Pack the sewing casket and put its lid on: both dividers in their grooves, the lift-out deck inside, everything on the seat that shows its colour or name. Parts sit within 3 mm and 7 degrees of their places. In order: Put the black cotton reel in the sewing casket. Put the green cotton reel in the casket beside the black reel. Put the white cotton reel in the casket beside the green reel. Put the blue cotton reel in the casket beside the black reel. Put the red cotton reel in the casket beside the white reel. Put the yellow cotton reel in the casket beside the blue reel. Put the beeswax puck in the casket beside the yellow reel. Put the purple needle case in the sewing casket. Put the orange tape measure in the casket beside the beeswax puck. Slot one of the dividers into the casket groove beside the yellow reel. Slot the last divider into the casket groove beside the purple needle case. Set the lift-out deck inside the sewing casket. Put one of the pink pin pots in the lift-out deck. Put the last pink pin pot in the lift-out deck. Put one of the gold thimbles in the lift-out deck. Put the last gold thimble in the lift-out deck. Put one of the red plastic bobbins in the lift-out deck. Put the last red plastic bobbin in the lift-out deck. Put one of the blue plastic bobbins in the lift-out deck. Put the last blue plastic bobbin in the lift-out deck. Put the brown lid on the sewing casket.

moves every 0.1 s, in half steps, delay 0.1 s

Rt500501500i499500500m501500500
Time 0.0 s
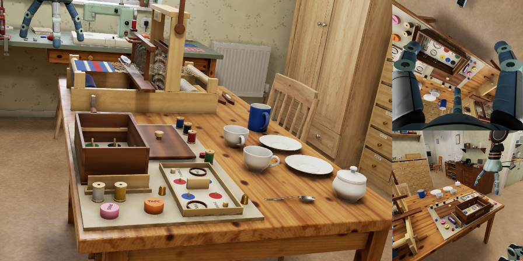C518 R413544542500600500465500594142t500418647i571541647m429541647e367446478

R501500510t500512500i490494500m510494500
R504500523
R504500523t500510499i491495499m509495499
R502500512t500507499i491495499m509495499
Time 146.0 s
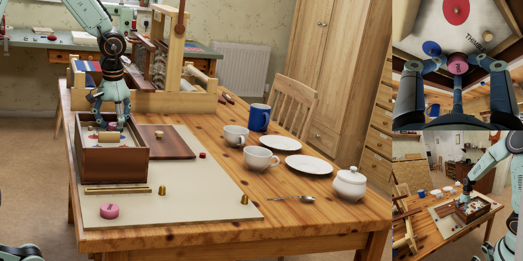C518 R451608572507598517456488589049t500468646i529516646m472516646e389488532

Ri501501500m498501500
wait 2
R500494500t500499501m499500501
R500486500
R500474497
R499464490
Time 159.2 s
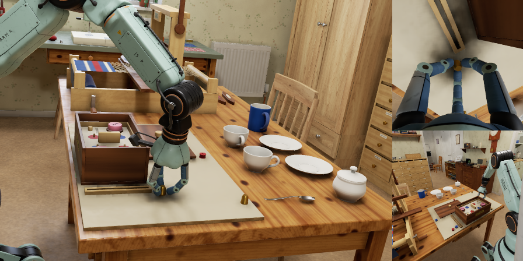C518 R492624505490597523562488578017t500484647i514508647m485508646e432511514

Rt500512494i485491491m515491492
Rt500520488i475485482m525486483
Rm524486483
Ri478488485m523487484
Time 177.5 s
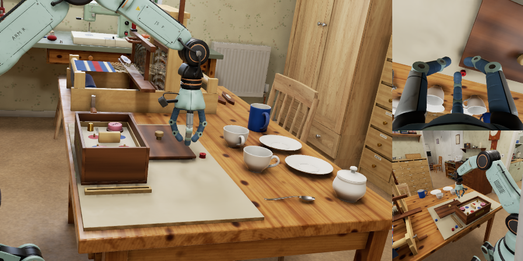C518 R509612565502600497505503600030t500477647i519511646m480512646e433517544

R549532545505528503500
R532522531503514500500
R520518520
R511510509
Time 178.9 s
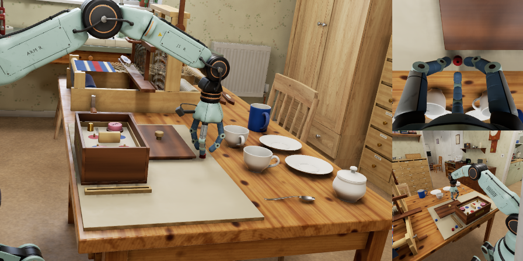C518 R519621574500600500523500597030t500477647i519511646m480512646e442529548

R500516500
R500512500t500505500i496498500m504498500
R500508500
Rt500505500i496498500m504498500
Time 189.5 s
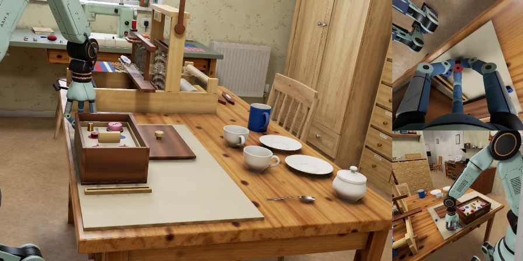C518 R419619602500600500575500567014t500486645i514507645m486508645e394493548

R519410473500502500500
R532412454500506500500
R543426440498510501500
R553446429498514501500
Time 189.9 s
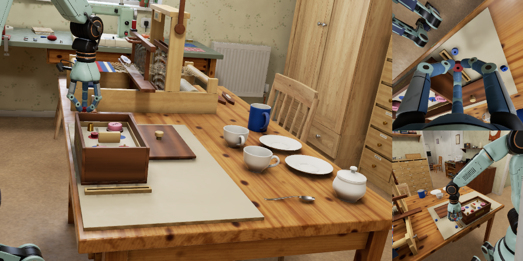C518 R425601593500600500577500564014t500486645i514508645m486508645e387487533

R560462420498514501500
R564476414499516498500
R564488414499516498500
R564498412497516500500
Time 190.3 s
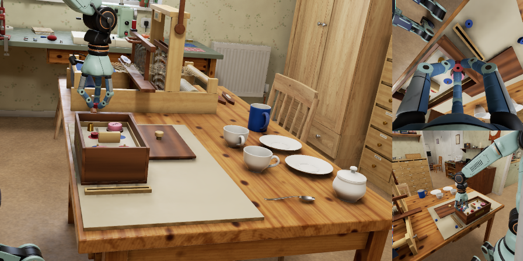C518 R438595575500600501584500554014t500486645i514508645m486508645e382486528

R565502410497516500500
R565504410499516498500
R565506413497514497500
R565510410496514498500
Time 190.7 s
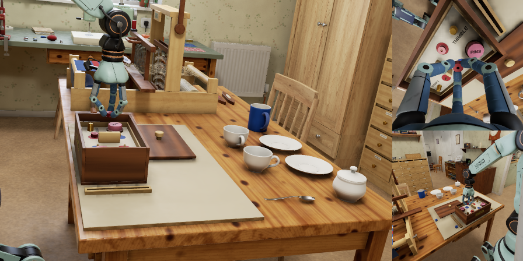C518 R452596556500600501590500545014t500486645i514508645m486508645e383486529

R561518414497512500500
R551528430499510498500
R537536450499506498500
R522536471
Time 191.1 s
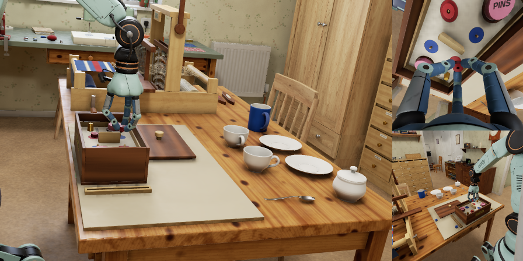C518 R462601541499600500592500538014t500486645i514508645m486508645e392488531

R510528487499502498500
R502518496
R502510499
hold
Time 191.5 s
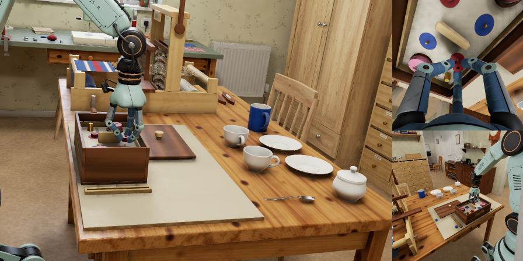C518 R463605539500600500593500537014t500486645i514508645m486508645e395489531

hold
Rm520490487
hold
hold
R497502500498500501500
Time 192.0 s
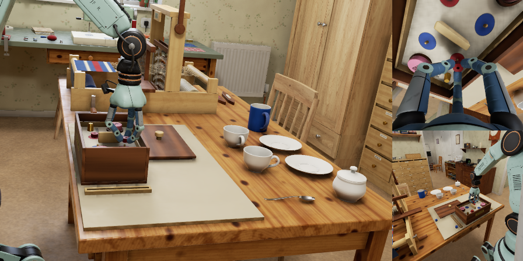C518 R464605539500600500593500537014t500486645i514508645m486508645e395489531

R496504501500500503500
R496506501501498504500
R499508498
R500510500
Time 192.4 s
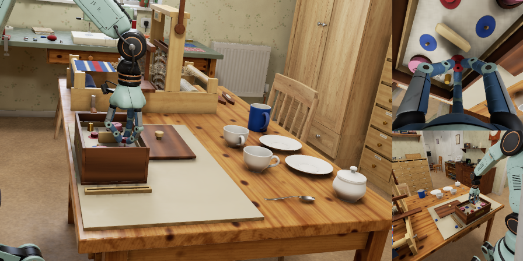C518 R463606539498600500592502538014t500486645i514508645m486508645e396490531

R500512500
R500512500
R500510500
R500508500
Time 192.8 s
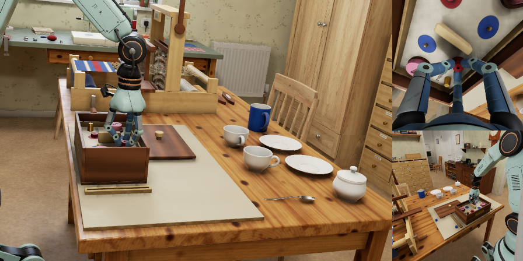C518 R463609539498600500592502538014t500486645i514508645m486508645e398490531

hold
hold
hold
Rt500508496i488494494m511494495
Rt500501500i499500500m501500500
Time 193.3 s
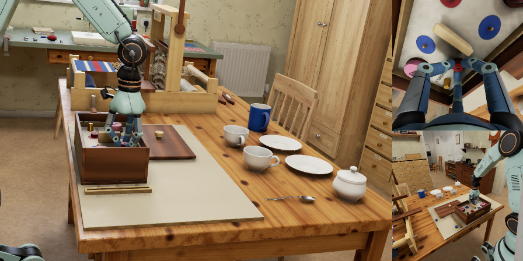C518 R463609539498600500592502538015t500486645i514508645m486508645e398490531

Rt500498500i502501500m498501500
Rt500496500i503502500m497502500
hold
hold
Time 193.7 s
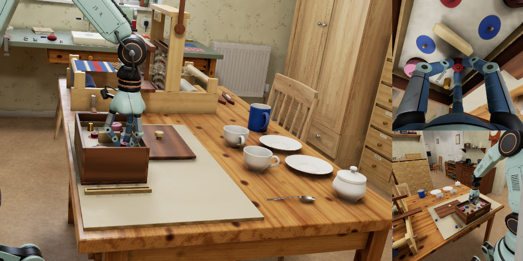C518 R463609539498600500592502538022t500482646i517509646m483510646e398490531

Rt500497500i502501500
Rt500497501m498501501
Rt500497501i502501501
Rt500498501i502501501
hold
Rt500499500
Rm499500500
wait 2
R500494500
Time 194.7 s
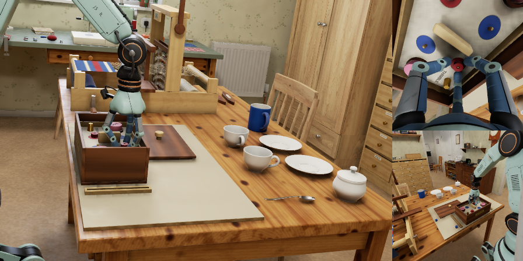C518 R463609539498600500592502538029t500477646i520511647m480511646e398490531

R500484500
R500470503
R499460508
R496450529
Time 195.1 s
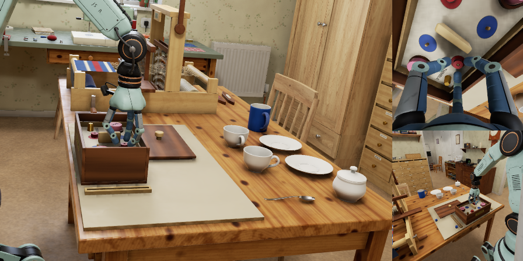C518 R463605539498600500592502538029t500477646i520511647m480511646e394489531

R494450555500496500500
R489464583500492500500
R487482603500490500500
R488498610500488500500
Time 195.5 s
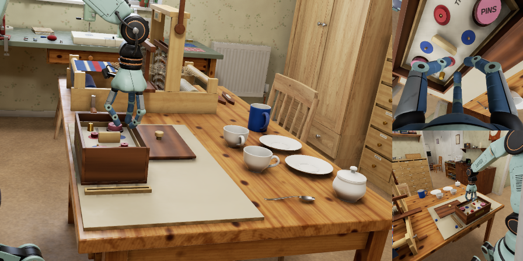C518 R461596553498600499591502541029t500477646i520511647m480511647e391488532

R487506611500488500500
R487508611502486499500
R488508610503486500500
R487508611503486500500
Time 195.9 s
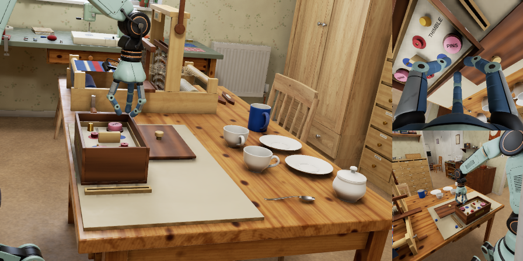C518 R459597577499600498587501550029t500477646i520511647m480511647e397491538

R487508611503486500500
R488510610502486499500
R490512611502486499500
R487518611503488500500
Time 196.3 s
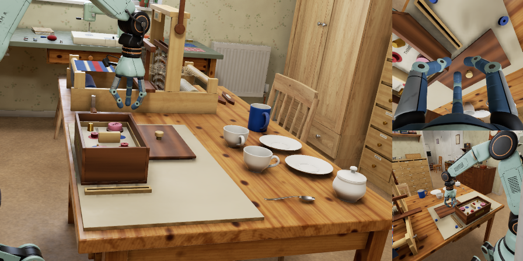C518 R456598601500600498581501559029t500477646i520511647m480511647e403496549

R487526608503488500500
R489542598502488499500
R490556590502490499500
R493564563
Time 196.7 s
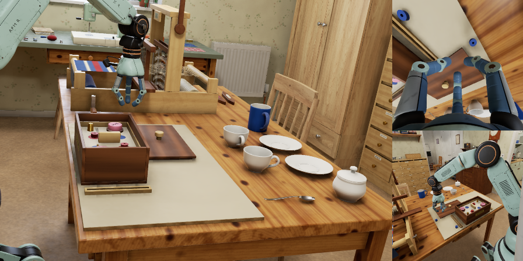C518 R454605623500600498575501566029t500477646i520511647m480511647e408506563

R496562538
R499548517
R500534506
R500518500
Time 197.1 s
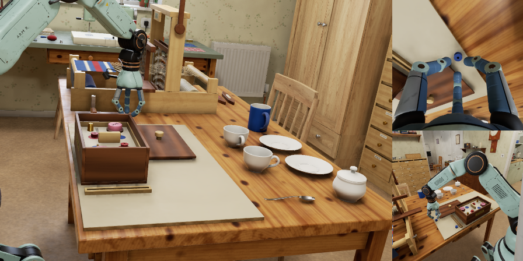C518 R453617631500600499575501567029t500477646i520511647m480511647e411511569

R500508500
R500504500
hold
hold
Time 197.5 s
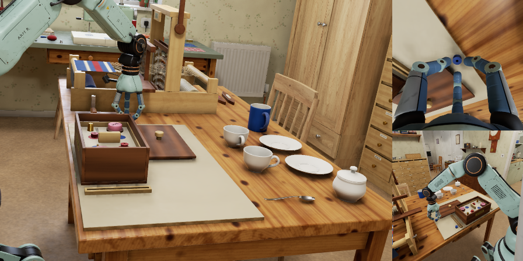C518 R453619631500600499575500567029t500477646i520511647m480511647e411512569

hold
R499506498
R499512498501500502500
R499518498
R500520500
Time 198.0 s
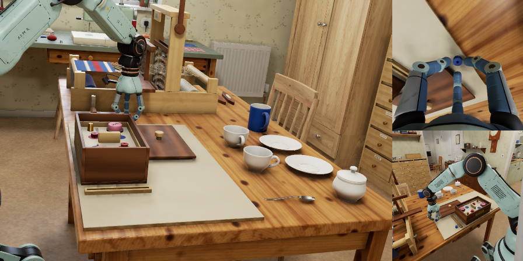C518 R453621631500600500575500566029t500477646i520511647m480511647e412512569

R500516500
R500512500t500505500i496498500m504498500
hold
R502504499t500505500i495498500m504498500
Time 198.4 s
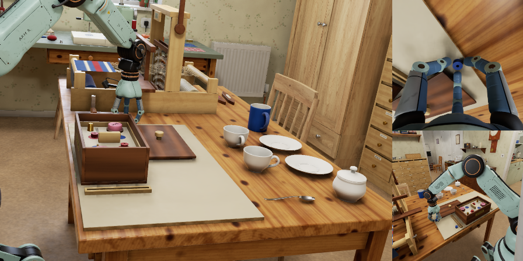C518 R453624631500600500575500567025t500480646i518510647m482510647e412513570

Rt500501500i498499500m501499500
Rt500507497i490494495m510495495
Rt500515493i481489489m519489489
Rt500516491i480488487m521488487
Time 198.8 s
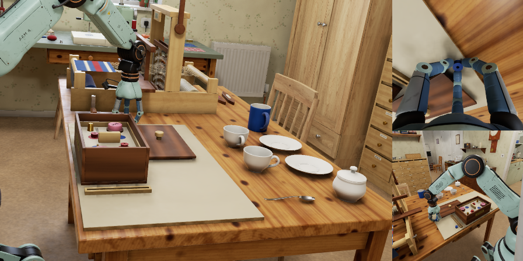C518 R453624630500600500575500567016t500484646i514508646m486508646e413513570

Rm519489488
Rt500515492
R500496500i481489488m519488488
R499476498t500516492i479488487m521487487
